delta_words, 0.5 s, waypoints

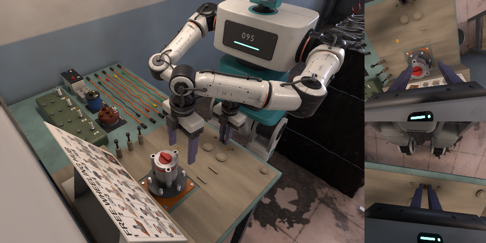R 190 775 715, 0 100 0, 69 0 -73, 17. L 3 582 492, 0 100 -1, 61 0 -79, 86. Base. Camera 1602, 1 68 73, 100 -1 0

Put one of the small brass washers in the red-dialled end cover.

R left 19 up 50 near 16 tipaway 0 close 6 L right 120 down 16 near 7 cw 14 close 60 B500500500
